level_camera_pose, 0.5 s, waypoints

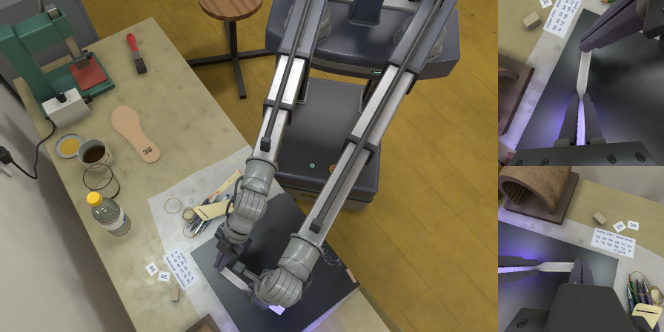R -83 1036 226, -33 87 -36, -74 0 67, 2. L -3 1055 168, -28 95 13, 42 0 91, 9. Camera 1077, -1 90 44, 100 1 0
R479759307467587464426500567002 L499764292472595513542500591009

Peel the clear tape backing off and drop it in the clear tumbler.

R479753306467587464426500567005 L499757292472595513542500591009
